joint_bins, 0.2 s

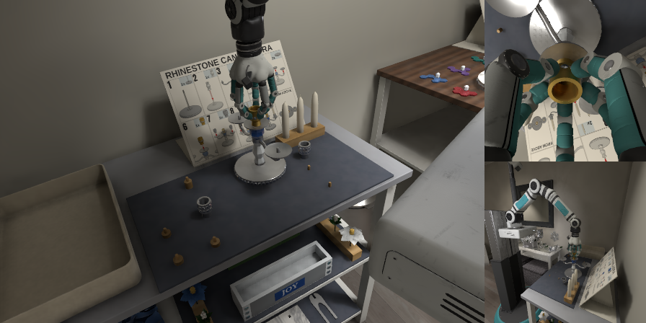R joints 10 45 90 0 45 3, 648 -99 1042, 0 0 -100, 97 -22 0, 30, tips 0 -23 146, 22 -6 147, 13 18 146, -14 19 147, -22 -7 146. Torso joints 859. Base. Camera 85 414 1437, 63 -50 -59, -68 -73 -10

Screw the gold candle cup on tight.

128 128 128 128 128 208 25 128 128 128 128 128 128 128 128 128 128 128 128 128 128 128 128 128 128 128
